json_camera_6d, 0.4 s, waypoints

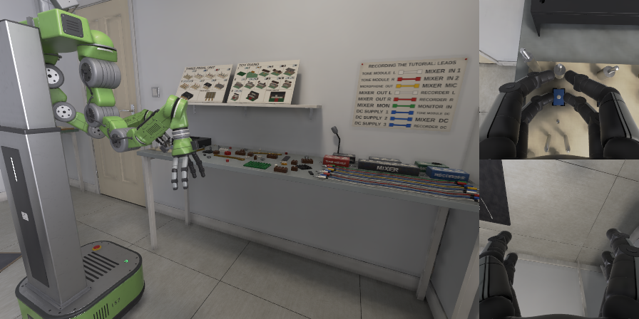R -177 72 794, 16 98 15, 23 -18 96, 126, tips 18 -74 147, 18 74 147, -18 74 147, -18 -74 147. L -543 -121 1630, 24 65 72, 90 12 -42, 13, tips 18 14 146, 18 -14 146, -18 -14 146, -18 13 146. Base. Camera 1107, 2 -97 -24
{"right": {"position": [-0.177, 0.072, 0.794], "rotation": [-0.960, 0.119, 0.254, 0.230, -0.183, 0.956], "gripper": 0.126, "thumb": [0.018, -0.074, 0.147], "index": [0.018, 0.074, 0.147], "middle": [-0.018, 0.074, 0.147], "ring": [-0.018, -0.074, 0.147]}, "left": {"position": [-0.543, -0.121, 1.630], "rotation": [0.358, -0.750, 0.555, 0.901, 0.122, -0.416], "gripper": 0.013, "thumb": [0.018, 0.014, 0.146], "index": [0.018, -0.014, 0.146], "middle": [-0.018, -0.014, 0.146], "ring": [-0.018, 0.013, 0.146]}, "base": [0.000, 0.000, 0.000]}

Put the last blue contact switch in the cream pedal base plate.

{"right": {"position": [-0.177, 0.072, 0.794], "rotation": [-0.960, 0.119, 0.254, 0.230, -0.183, 0.956], "gripper": 0.126, "thumb": [0.018, -0.074, 0.147], "index": [0.018, 0.074, 0.147], "middle": [-0.018, 0.074, 0.147], "ring": [-0.018, -0.074, 0.147]}, "left": {"position": [-0.543, -0.121, 1.632], "rotation": [0.358, -0.748, 0.559, 0.901, 0.119, -0.417], "gripper": 0.026, "thumb": [0.018, 0.021, 0.146], "index": [0.018, -0.021, 0.146], "middle": [-0.018, -0.012, 0.143], "ring": [-0.018, 0.012, 0.142]}, "base": [0.000, 0.000, 0.000]}
